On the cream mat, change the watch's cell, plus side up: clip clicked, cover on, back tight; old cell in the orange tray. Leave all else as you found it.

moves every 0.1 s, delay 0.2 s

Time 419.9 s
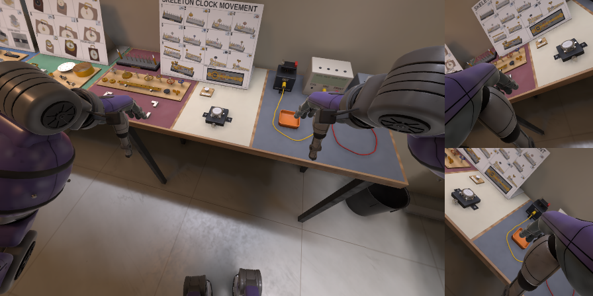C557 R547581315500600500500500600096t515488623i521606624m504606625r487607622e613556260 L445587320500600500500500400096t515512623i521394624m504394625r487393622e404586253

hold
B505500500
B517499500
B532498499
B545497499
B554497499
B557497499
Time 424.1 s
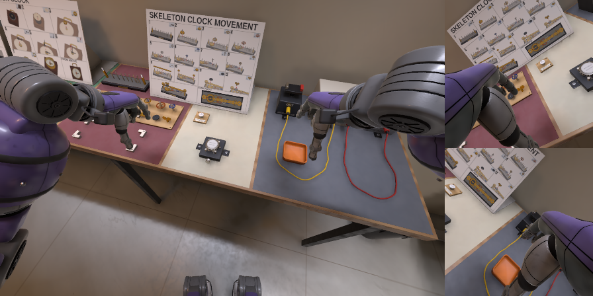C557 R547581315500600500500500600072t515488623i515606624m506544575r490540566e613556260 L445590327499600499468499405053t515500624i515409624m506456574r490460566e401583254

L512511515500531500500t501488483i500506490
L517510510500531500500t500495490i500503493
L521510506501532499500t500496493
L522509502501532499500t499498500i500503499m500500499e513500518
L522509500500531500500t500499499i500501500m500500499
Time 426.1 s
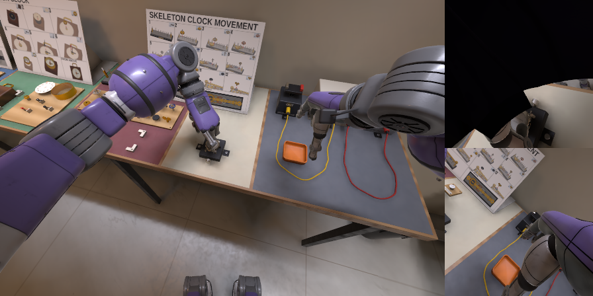C557 R547581315500600500500500600072t515488623i515606624m506544575r490540566e613556260 L486611332500600500447500585029t516483607i516423608m506456575r490460566e434564295

L510513503500514500500e525491505
L505507502501507500500e513495503
hold
hold
hold
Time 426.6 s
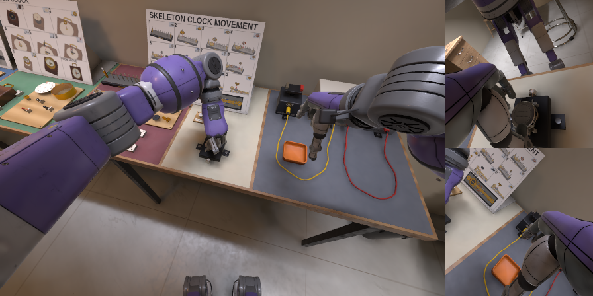C557 R547581315500600500500500600072t515488623i515606624m506544575r490540566e613556260 L491617334500600500474500597029t516483607i516423608m506456575r490460566e448558300

L500505500
L500509500
L500510500
L500508500
L500505500
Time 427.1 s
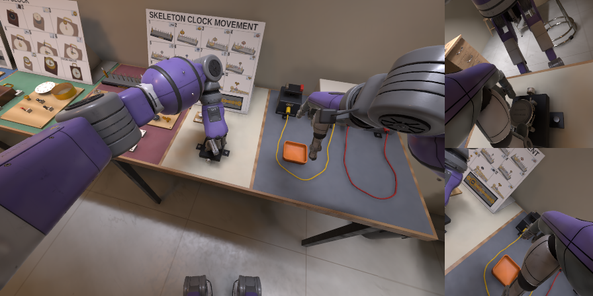C557 R547581315500600500500500600072t515488623i515606624m506544575r490540566e613556260 L491620334500600500474500597029t516483607i516423608m506456575r490460566e449558300

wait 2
Lt500498500i500503500
Lt501495500i501505500
Lt501494500i501505500
Lt500500499
Lt500494498i501506498m500500498r500499499
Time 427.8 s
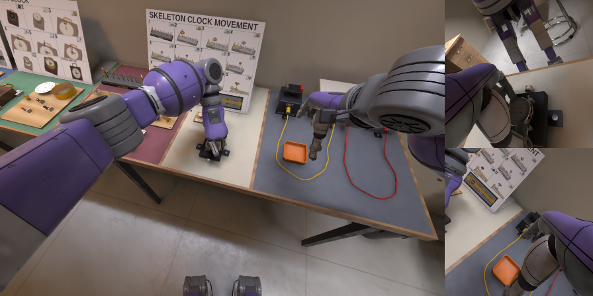C557 R547581315500600500500500600072t515488623i515606624m506544575r490540566e613556260 L491621334500600500474500596025t516481607i517426608m506456575r490460566e450559300

Lt501488496i502512495m500500497r500500497
Lt501484496i502514494m500500497
Li502514494m500500497r500500497
Lt501483495i502516494m500500497r500500497e498494502
Lt502482494i503517493m500500497r500500497
L500501500499494500500m500500497r500500497e494495501
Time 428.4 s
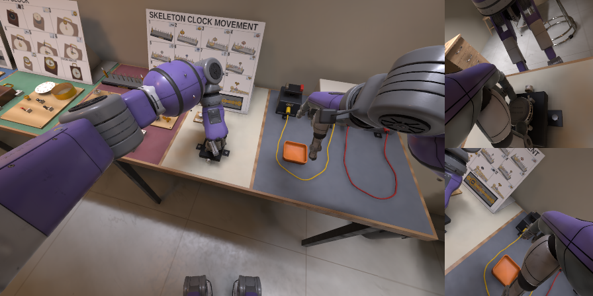C557 R547581315500600500500500600072t515488623i515606624m506544575r490540566e613556260 L491621334500600501474499596024t516481607i517427608m506456571r490460563e450559300

L500501500499485499500
L500501500500470499500m500500497r500499497
L500501500500455500500
L499501500500446500500m500500497e445513482
L499501500500443499500m500499497r500499499
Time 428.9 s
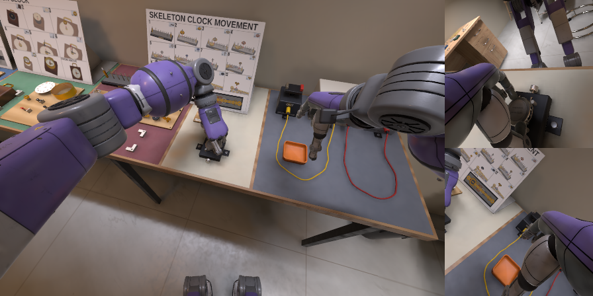C557 R547581315500600500500500600072t515488623i515606624m506544575r490540566e613556260 L491621334500600501446499584024t515480607i518427608m506456566r490459558e442558299

L499501500500443499500
L499502500500442499500
L498502500500446499500r499499499e462499479
L498502499500452499500
L499502499500454499500
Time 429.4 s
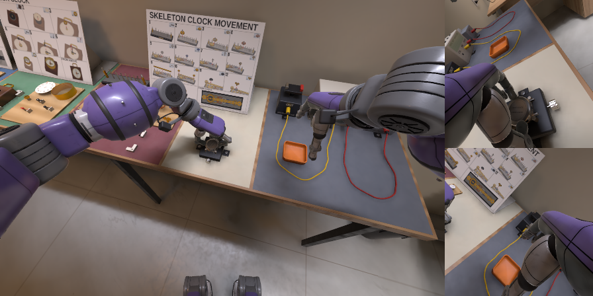C557 R547581315500600500500500600072t515488623i515606624m506544575r490540566e613556260 L491621334499600501400499499024t517480607i517426608m506455563r490458557e416564288

L499502499500454499500
L499502499500455499500
L499502499500451499500
L499502499501447500500
L500502499501443500500e532530497
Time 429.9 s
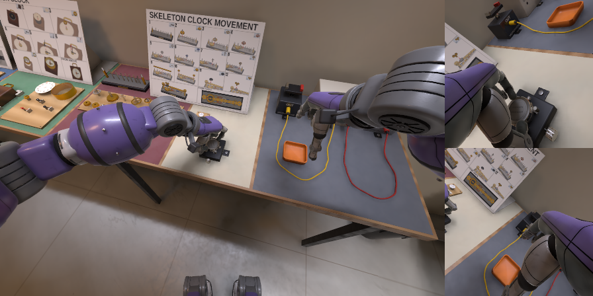C557 R547581315500600500500500600072t515488623i515606624m506544575r490540566e613556260 L490621334500600499441499419024t517480607i517426608m506455563r489457556e409570279

L500501499501442500500
L500501500500443500500
L500501500500444500500e553520504
L500501499500452501500
L500501499500464501500
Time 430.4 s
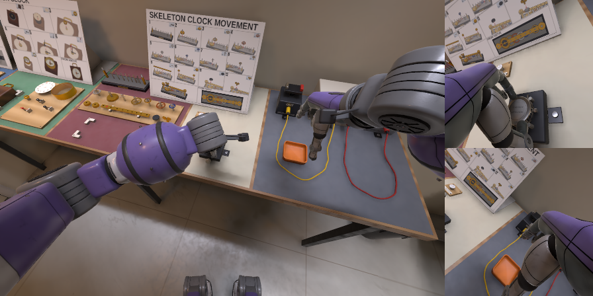C557 R547581315500600500500500600072t515488623i515606624m506544575r490540566e613556260 L490621334501600499538499407024t517480607i517426608m506455563r489457556e431583280

L501501499500473501500e520489516
L501502499500475501500e506461537
L501502500500473501500e506447544
L499502500499462500500e519445540
L499502500499451500500e530453529
